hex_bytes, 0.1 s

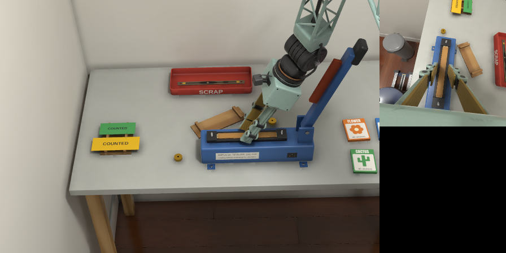R 101 1381 1298, -43 90 1, 1 -1 100, 37. Base. Camera 1486, -4 72 69, 100 5 0

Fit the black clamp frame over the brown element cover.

7FB8037FE800800800ADE800800800
